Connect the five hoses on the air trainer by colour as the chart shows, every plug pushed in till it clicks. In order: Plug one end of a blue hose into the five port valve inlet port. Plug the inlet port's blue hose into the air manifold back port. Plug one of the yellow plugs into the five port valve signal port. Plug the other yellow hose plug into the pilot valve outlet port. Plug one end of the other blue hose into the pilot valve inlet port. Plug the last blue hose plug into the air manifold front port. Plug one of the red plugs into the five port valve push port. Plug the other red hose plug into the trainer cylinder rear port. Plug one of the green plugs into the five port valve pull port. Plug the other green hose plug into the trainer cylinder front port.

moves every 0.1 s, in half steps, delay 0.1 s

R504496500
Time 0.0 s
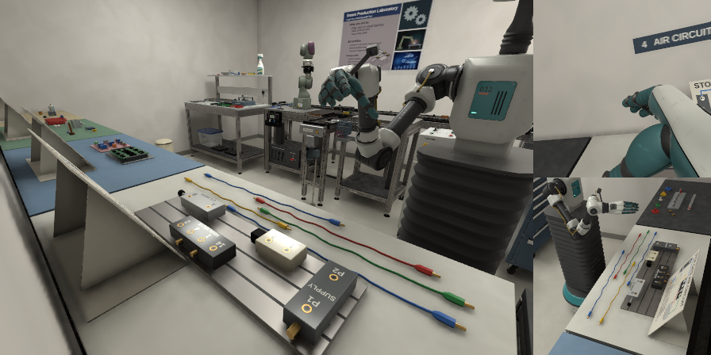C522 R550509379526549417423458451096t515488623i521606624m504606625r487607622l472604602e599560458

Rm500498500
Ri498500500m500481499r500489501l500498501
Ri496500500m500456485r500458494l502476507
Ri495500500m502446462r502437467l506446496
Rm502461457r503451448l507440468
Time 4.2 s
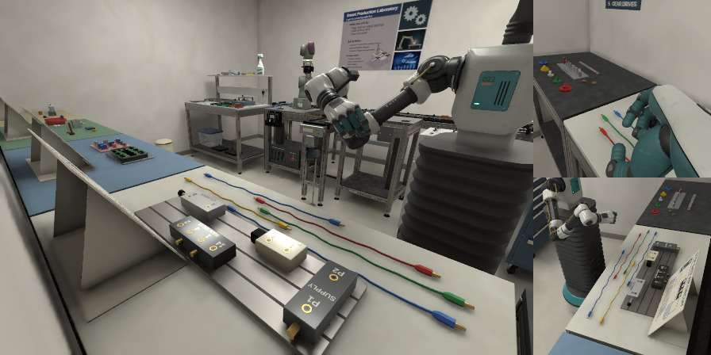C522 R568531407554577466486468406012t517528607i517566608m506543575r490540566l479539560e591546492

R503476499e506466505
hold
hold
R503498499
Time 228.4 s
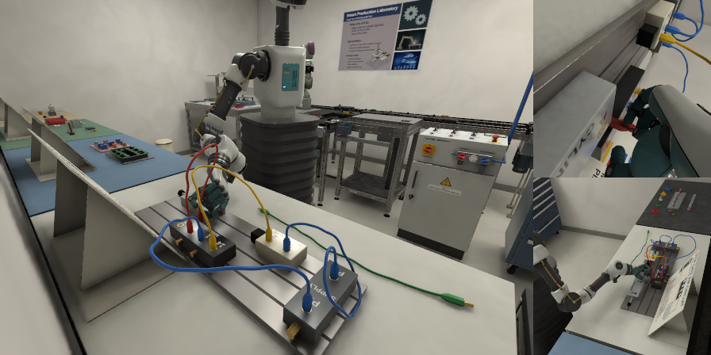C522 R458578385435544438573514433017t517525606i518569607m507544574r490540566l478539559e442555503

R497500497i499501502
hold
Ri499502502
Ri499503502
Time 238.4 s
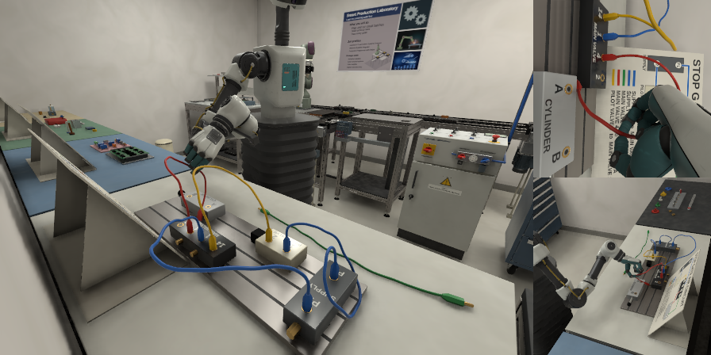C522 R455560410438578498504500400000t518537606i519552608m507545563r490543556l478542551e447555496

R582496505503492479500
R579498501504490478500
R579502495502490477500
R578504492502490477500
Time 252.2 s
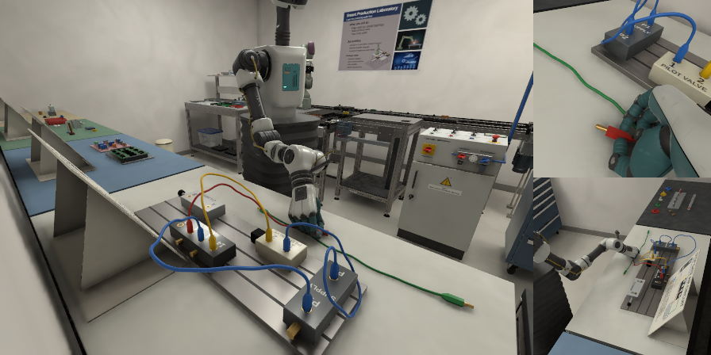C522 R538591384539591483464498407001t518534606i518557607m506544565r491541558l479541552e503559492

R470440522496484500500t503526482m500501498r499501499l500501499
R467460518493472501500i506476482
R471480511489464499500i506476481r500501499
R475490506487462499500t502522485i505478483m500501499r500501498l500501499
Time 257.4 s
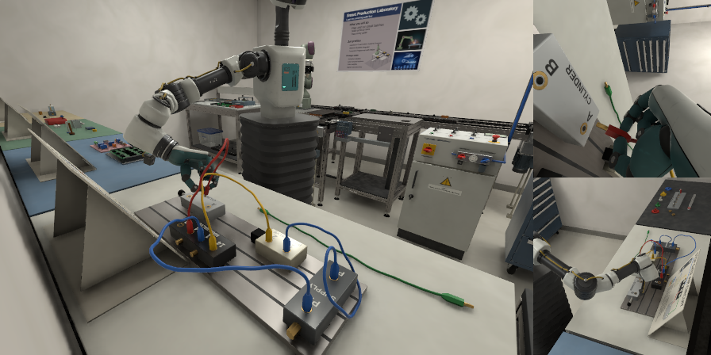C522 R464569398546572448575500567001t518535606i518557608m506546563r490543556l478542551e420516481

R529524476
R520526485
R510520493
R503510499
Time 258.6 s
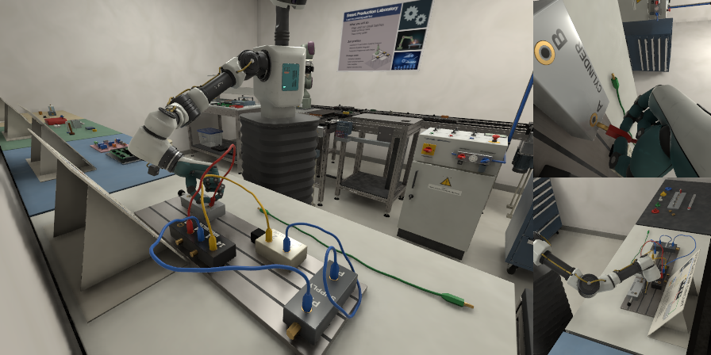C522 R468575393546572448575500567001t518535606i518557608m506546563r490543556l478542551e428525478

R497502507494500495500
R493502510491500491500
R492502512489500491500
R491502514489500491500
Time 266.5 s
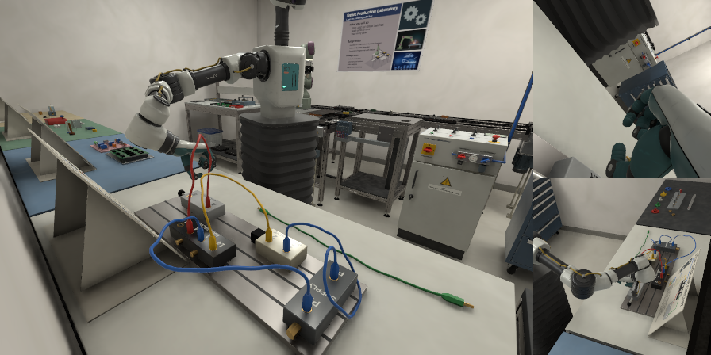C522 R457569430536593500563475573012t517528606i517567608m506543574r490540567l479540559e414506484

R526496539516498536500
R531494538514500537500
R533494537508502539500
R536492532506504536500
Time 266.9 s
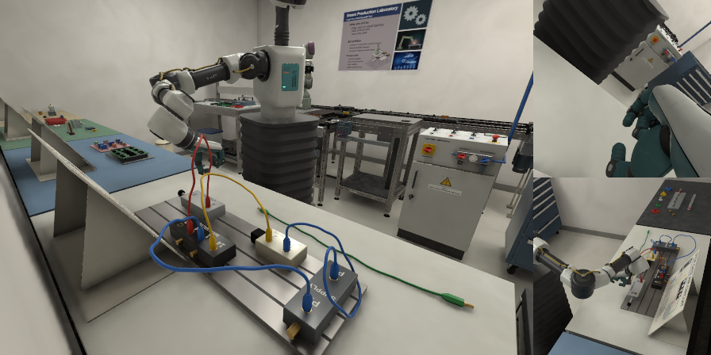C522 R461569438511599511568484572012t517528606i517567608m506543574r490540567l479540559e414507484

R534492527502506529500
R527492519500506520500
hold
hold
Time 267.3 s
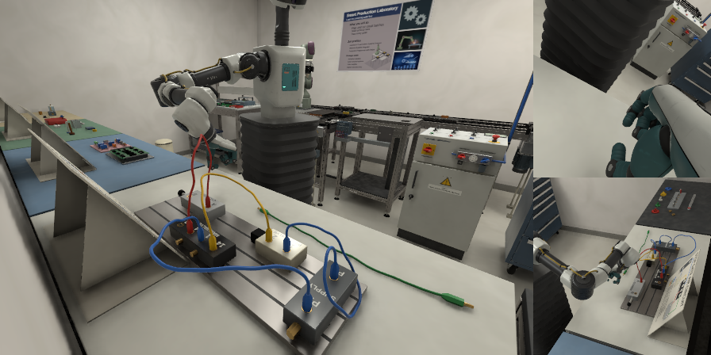C522 R466568443493599512572496569012t517528606i517567608m506543574r490540567l479540559e415509484

hold
hold
B506501504
B515504510
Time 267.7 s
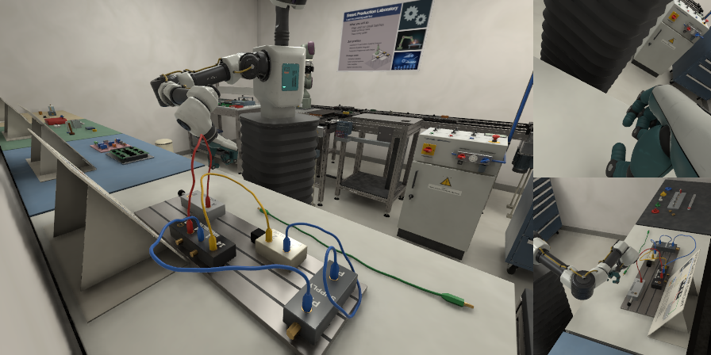C522 R466568443494599512572496569012t517528606i517567608m506543574r490540567l479540559e416508483

B525507516
B533510522
B540511527
B544512530
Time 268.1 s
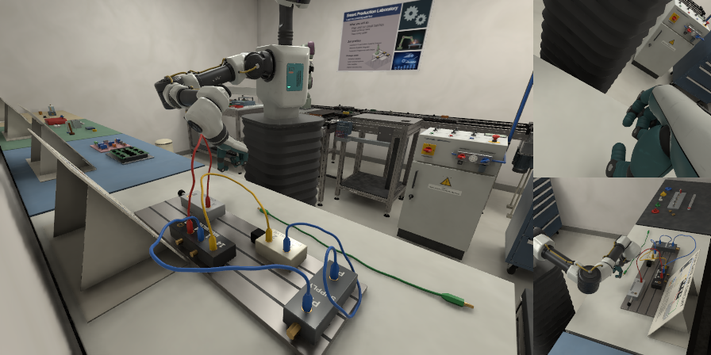C522 R480568432493599512568496573012t517528606i517567608m506543574r490540567l479540559e430510467

B544513530
B542513528
B538511526
R499496506 B530508521
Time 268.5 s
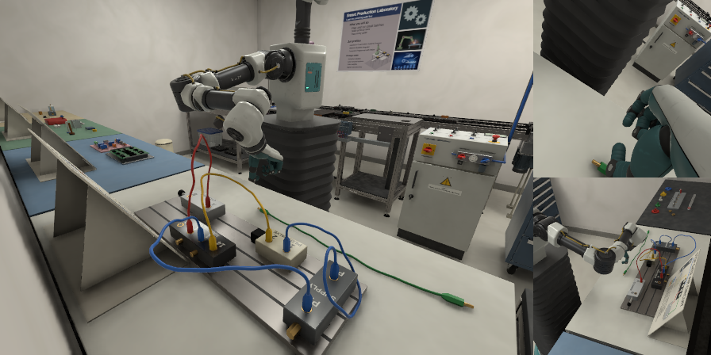C522 R505568414492599512562496579012t517528606i517567608m506543574r490540567l479540559e450508447

R497496505500500500500 B520505514
B511503507
hold
R497496507
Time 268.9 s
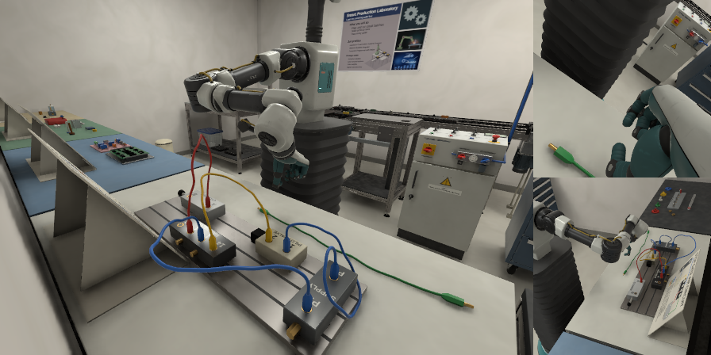C522 R515568408491599512559496581012t517528606i517567608m506543574r490540567l479540559e457507440

hold
hold
hold
hold
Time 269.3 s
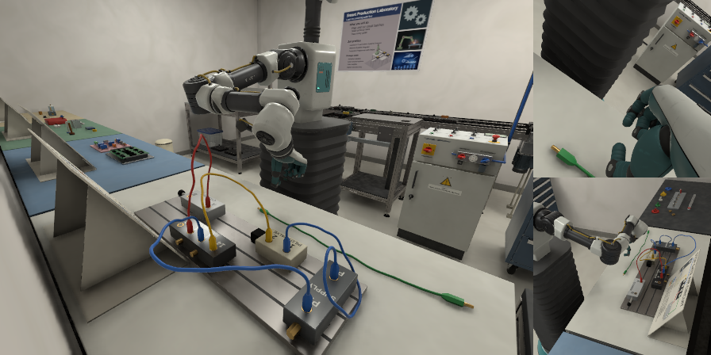C522 R514568409492599511559496581012t517528606i517567608m506543574r490540567l479540559e457509441

hold
hold
R488522497501506507500
R476546491505512513500
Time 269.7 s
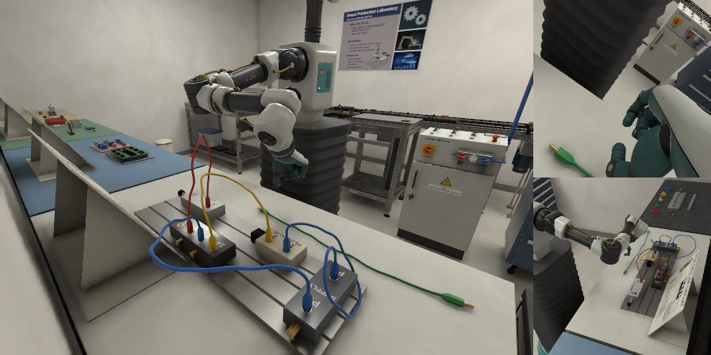C522 R515568409491599511559496581012t517528606i517567608m506543574r490540567l479540559e457511441

R469558486505516513500
R470548484505514509500
R480530491502508505500
hold
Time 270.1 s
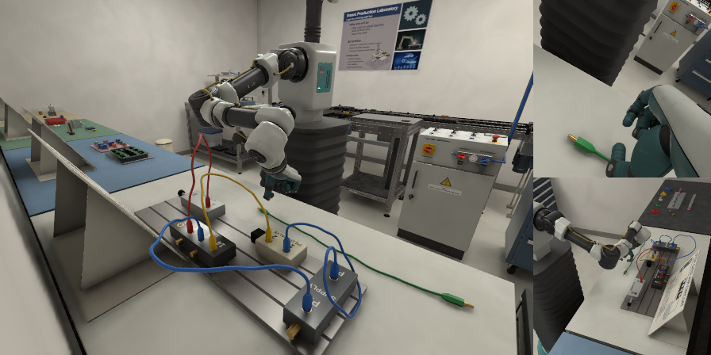C522 R508579406485598516567498574012t517528606i517567608m506543574r490540567l479540559e460520443

hold
hold
R490512507499502502500
R481530513499506502500
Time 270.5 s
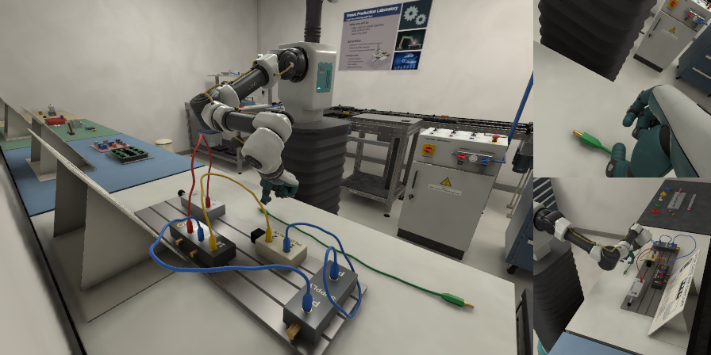C522 R508580406485598516567498574012t517528606i517567608m506543574r490540567l479540559e460520444

R477544516500508500500
R480546515500506500500
R488542512
R494536508
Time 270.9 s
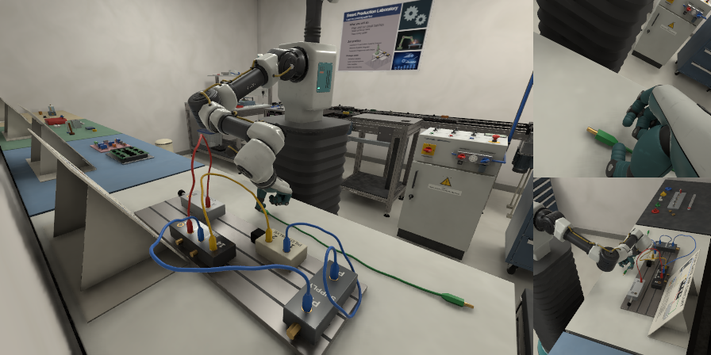C522 R503589409485597517570499571012t517528606i517567608m506543574r490540567l479540559e458522446

R500526504
R502516501
R502506501
hold
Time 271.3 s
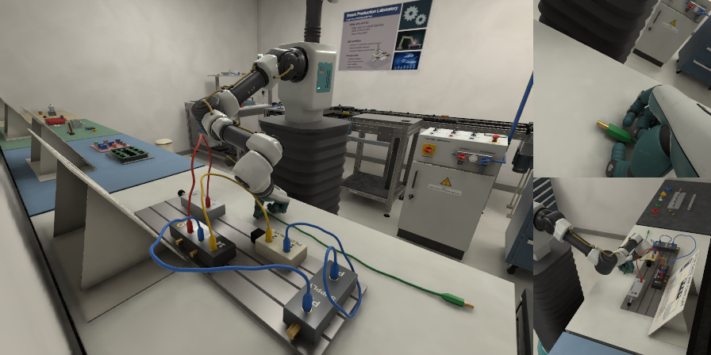C522 R503594409485597517570499571012t518528606i517567608m506543574r490540567l479540559e460526448

hold
Rt500505500i501495500
hold
Ri501495500
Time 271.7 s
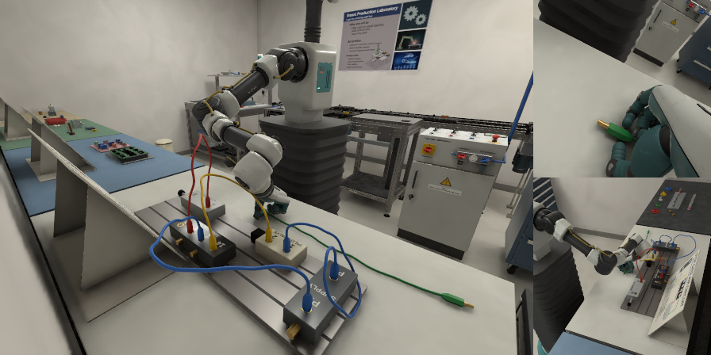C522 R503594409485597517570499571007t518531606i518563608m506543574r490540567l479540559e460526448

Ri500495500
Ri500495500
Rt500499500i500499500
Rt500500499i500498498m500500499r500500499
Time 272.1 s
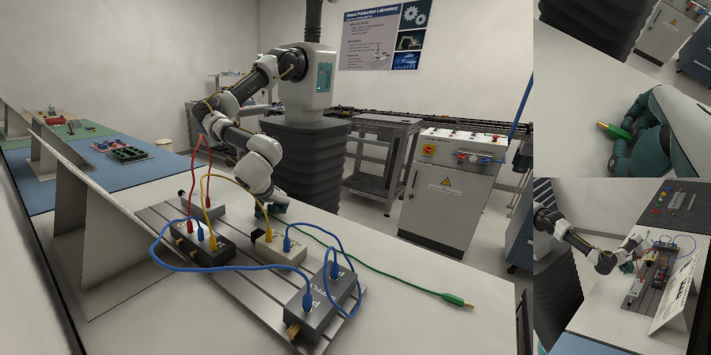C522 R503594409485597517570499571004t518532606i518559608m506543574r490540567l479540559e460526448

Rt500504498i501496497m500500497r500500497l500500498
Rt500506497i501494496l501500497
R502498501i501495498m500500497r500500497
Rt501507497i501493498m500500497r500500497l501501498
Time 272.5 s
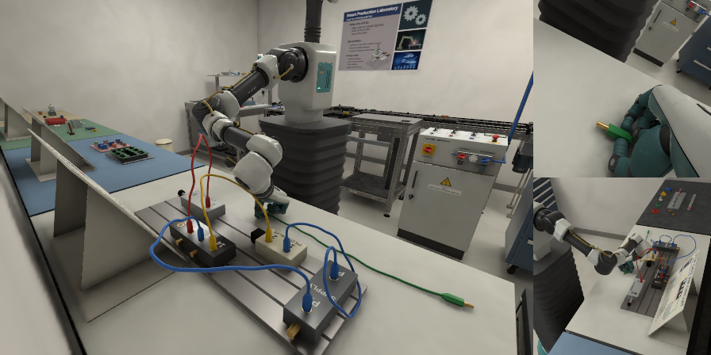C522 R503594409485597517570499571002t518534605i519558606m506543571r490540564l479540557e460526448

Rt501506498m500500497r500500497l500500498
Rm500500497r500500497l500500498
Rm500500497r500500497l500500498
hold
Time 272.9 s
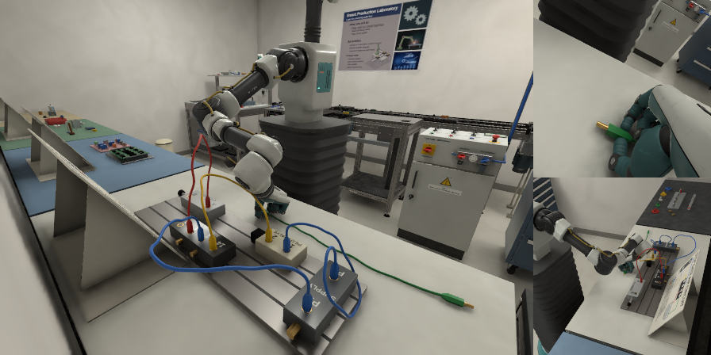C522 R503594409485597517570499571002t518534606i518558607m506543567r490540560l479540554e460526448

R499496502502500501500t501509496i502491496m500500497r500501498l500501498
R495482506506500505500t502517490i504484490m500501498
R490464513510500511500t502521487i504481487r500501499
R485444519514500517500m500501499r500501499l500501499
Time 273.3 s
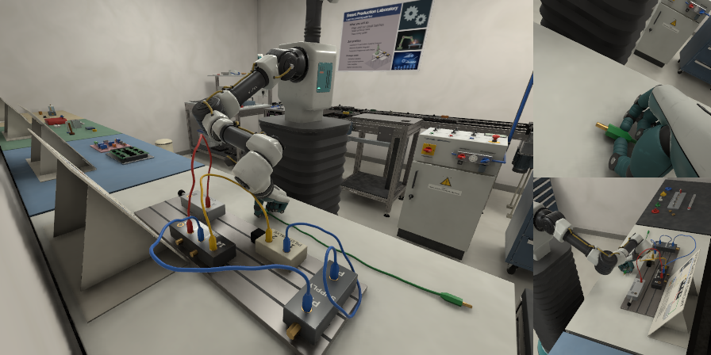C522 R501591410482596520570498571001t518535605i519557607m506544564r490541558l478541552e459524447

R488434525516500518500t503522486i504480487
R517440525508496512500r500501499
R546452524498492504500m500500499r500501499
R557466520494490499500t502518490i503484490m500501498r500501498l500501499
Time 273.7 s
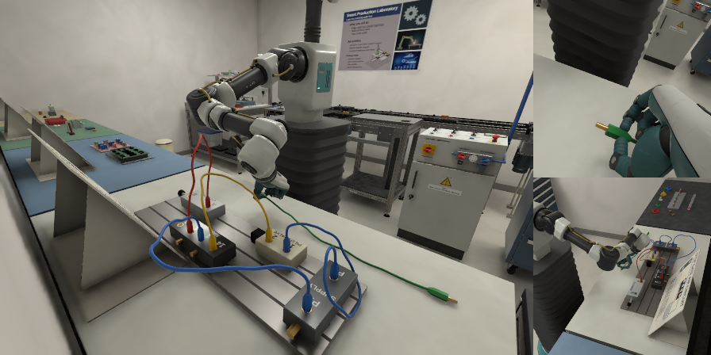C522 R503580415473593524568501573001t517535606i519557607m506545563r490542557l478542551e457517445

R548474515493492497500t502513493i502487493l500501498
R527486508t502512494i502488494r499501499l500500499
R510492502t502512493
hold
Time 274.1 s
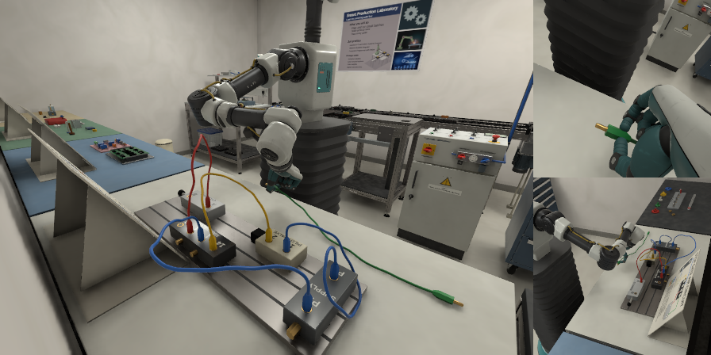C522 R510577416473594520566502575002t517534606i519557608m506546562r490543555l478542550e458518444

hold
hold
hold
B494499499
B484496497
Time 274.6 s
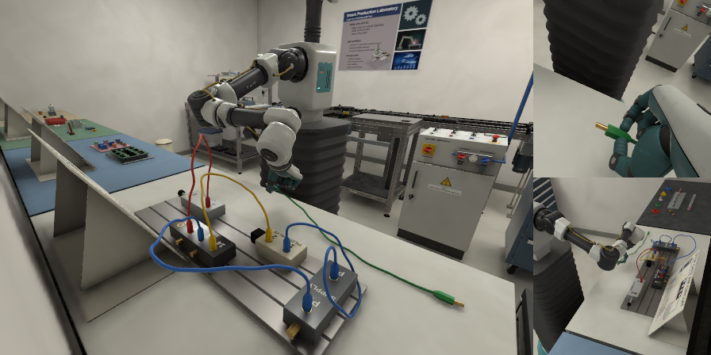C522 R510577416474594521566502575002t518534606i519557608m506546562r489543555l478542550e457518445

B473493494
B463491491
B455490490
B450489489
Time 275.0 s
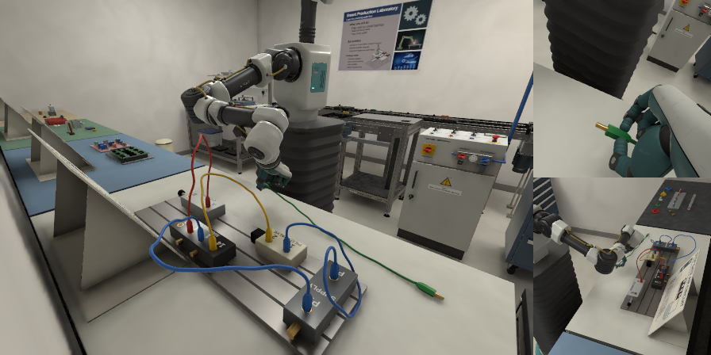C522 R497578425474594521567502574002t518534606i519557608m506546562r489543555l478542550e443517456

B448488488
B448488488
B452489489
B458491491
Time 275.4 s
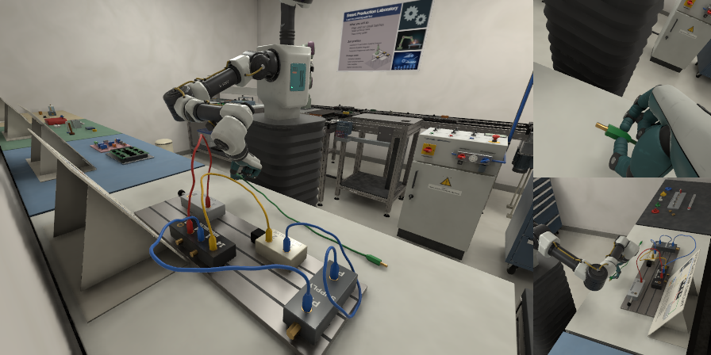C522 R476577442475594522570502572002t518534606i519557608m506546562r489543555l478542550e425518474

B467493492
B476495494
B488497497
hold
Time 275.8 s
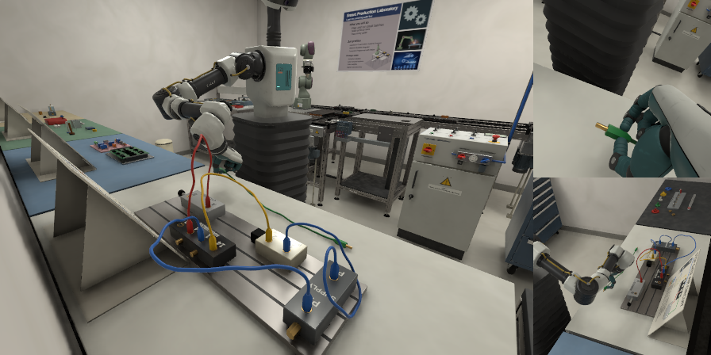C522 R464577452475594522571502570002t518534606i519557608m506546562r489543555l478542550e416519483

hold
hold
hold
R497496505
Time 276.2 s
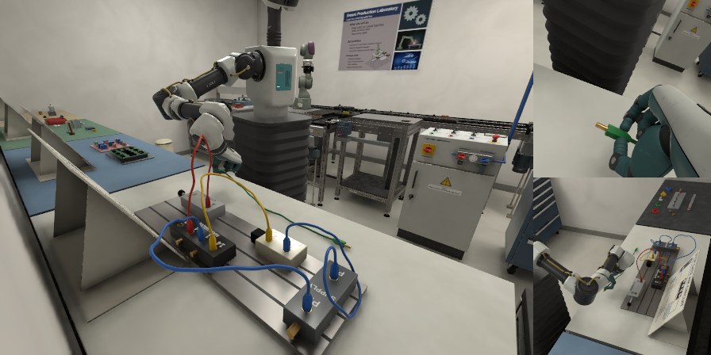C522 R465577451475594523571502570002t518534606i519557608m506546562r489543555l478542550e415518483

hold
hold
hold
R501496498501500498500
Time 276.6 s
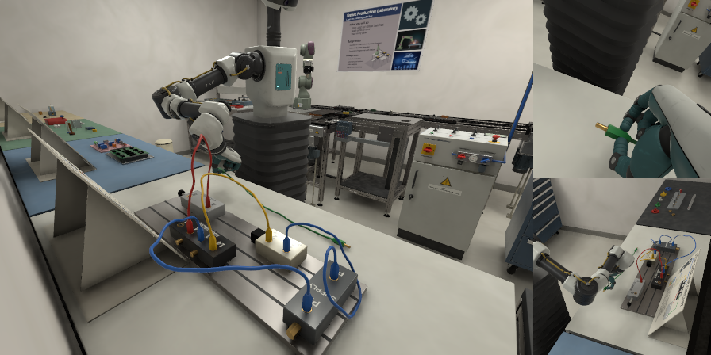C522 R464577452475594522571502570002t518534606i519557608m506546562r489543555l478542550e415518483

R495494487502496490500
R486492474503494479500
R479488460503494469500
R473484448502496463500
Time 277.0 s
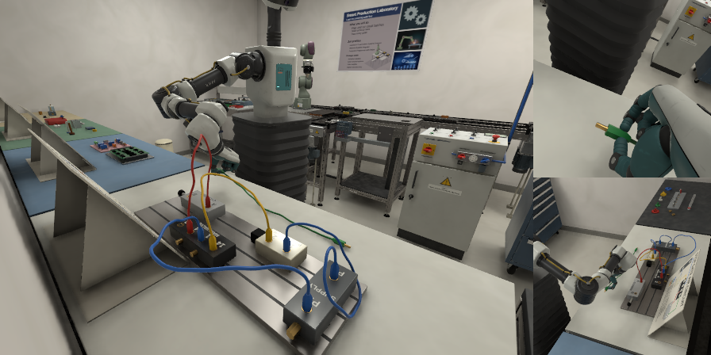C522 R463577448484596523569494572002t518534606i519557608m506546562r489543555l478542550e416517482

R470478440498498462500
R469474437492502461500
R468468435486508463500
R466464431483512466500
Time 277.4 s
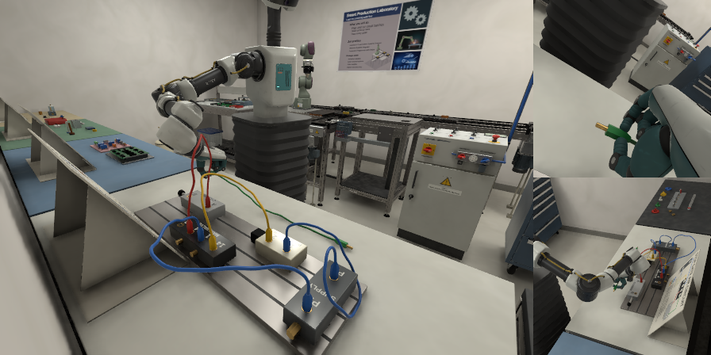C522 R458573436510597520565478572002t518534606i519557608m506546562r489543555l478542550e417514479

R460460429479514468500
R458458430478516472500t502514492i502487492m500499501l501500501
R455454431476520476500t503517491i503485491
R452454432475524478500t503519488i502482488
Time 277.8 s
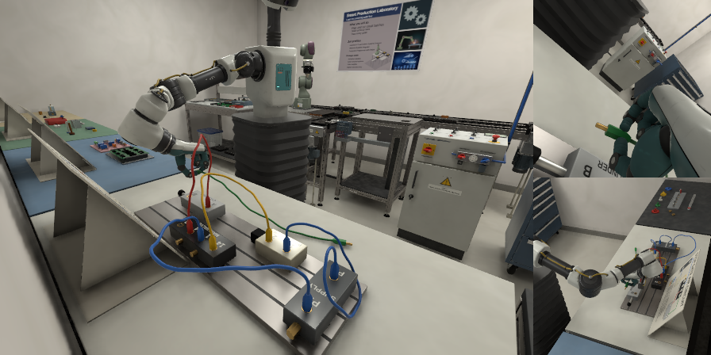C522 R450565420532595505567474569001t517535606i522557608m506545562r489543556l478542550e418510475

R449454435473526481500t504520487i501481487
R449456439472526485500t503518490i502484490
R454462441470526488500t503520488i503482488
R461470440471528491500
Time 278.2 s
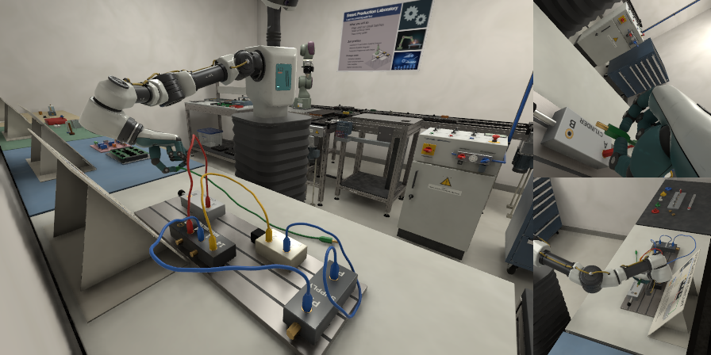C522 R440557406543589481576477561001t518535606i519557608m506545562r489543556l478542551e418506473

R474484437471530496500t503515491i503485491m500501499r500501499l500500499
R487500432471530500500t502513492i502487492
R508522429472530504500t503516490i504485490
R532538427473530510500t503519488i504483488m500500501l501500501
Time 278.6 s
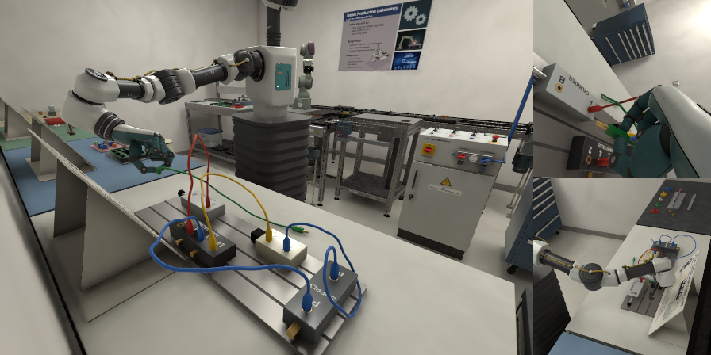C522 R434555391539581456586485549001t518535606i519557608m506546562r490544555l478542550e419506472

R558552432475528511500t503521486i505481486r500500501
R575554442478522510500t503523484i505479484
R578548459481516507500t504525482i506477481
R566532476485512504500
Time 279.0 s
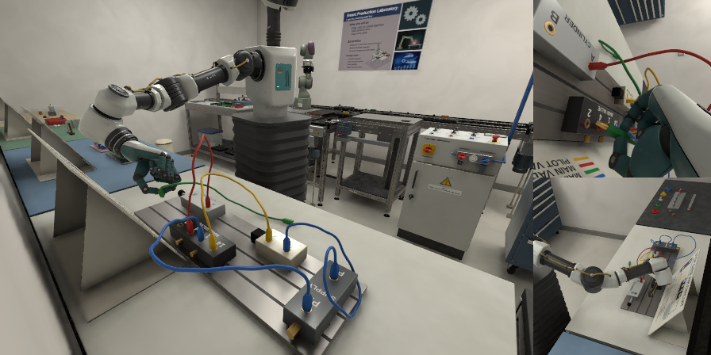C522 R445565377525575439594497535001t518535606i518557608m506546563r490544556l478542551e422514473

R542516491
R520504500
Rt503522485i505479485m500500499r500500499
Rt502518489i504483488m500500498r500500498l500500499
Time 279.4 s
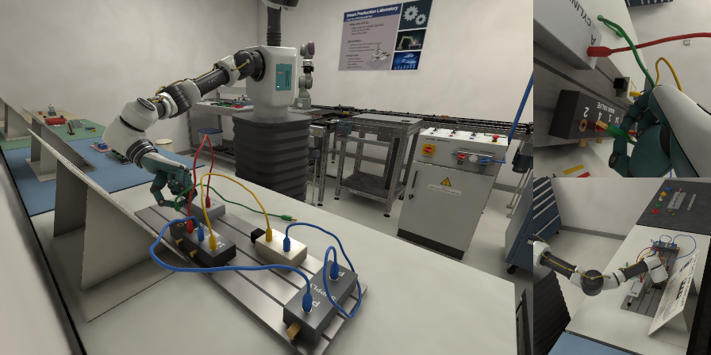C522 R451568374521572434595500531001t519535606i518557608m506546563r490544556l478542551e422517474

Rt502513492i503487492r500501498
Rt501512493i502488493r500500499
Rm500500501
R502496505
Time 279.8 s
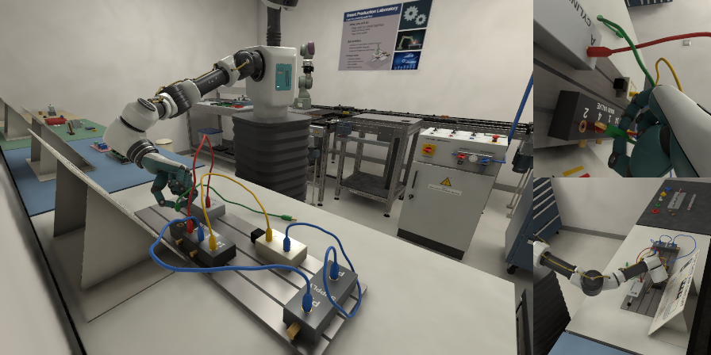C522 R451568374521572434595500531001t518534607i526556608m506546561r490544555l478542550e422517474

hold
hold
Rt504513492i494489493r500500501l500499501
hold
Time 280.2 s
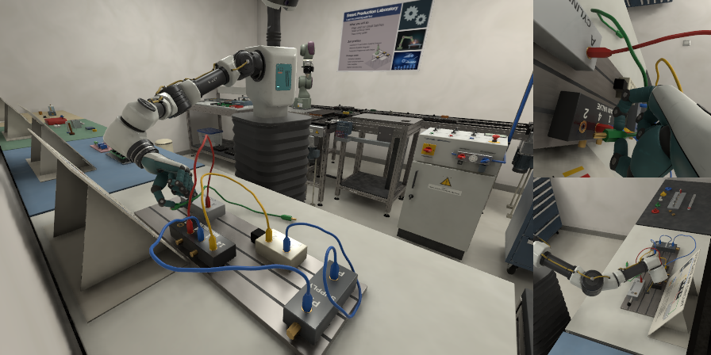C522 R451568374521572434595500531001t517534607i525555608m506546562r490543555l478542550e422517474

hold
hold
hold
hold
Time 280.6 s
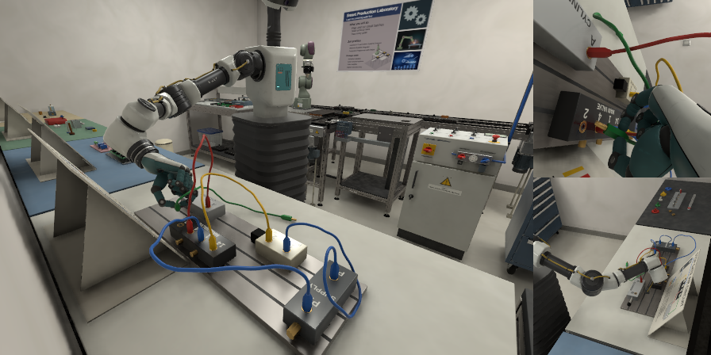C522 R451568374521572434595500531001t519535606i521556608m506546562r490543556l478542551e422517474

R507504485498502499500
R512516470
R516526470
R513526482t503514492
